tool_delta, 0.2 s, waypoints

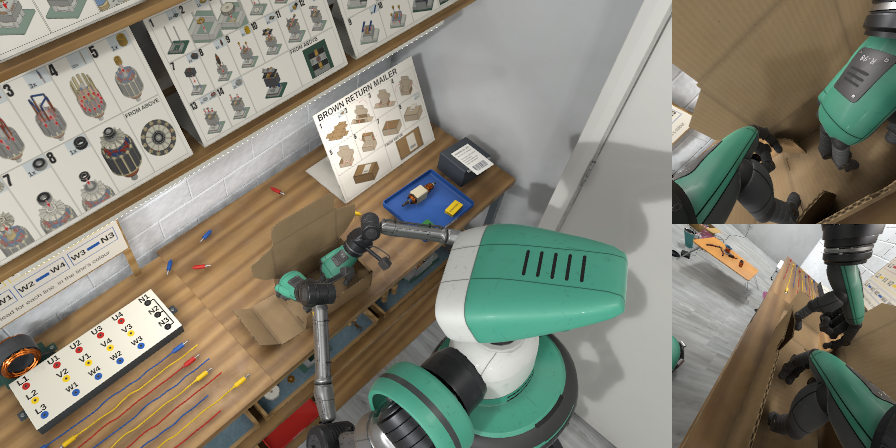R 21 1393 858, -2 100 2, -86 0 -52, 48, tips 14 15 124, 24 78 125, 7 78 125, -10 40 67, -21 39 59. L -83 1353 802, -4 100 5, 61 7 -79, 41, tips 15 -9 117, 15 -85 118, 6 -44 74, -10 -40 66, -22 -39 59. Base. Camera 1410, 1 79 61, 100 -1 0

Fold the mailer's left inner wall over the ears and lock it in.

R502499508499501500485t504504500i500499500m500500500r500500500l500500500 L503500500500500500513t500512507i501490508m500500500r500500500l500500500 B500500500
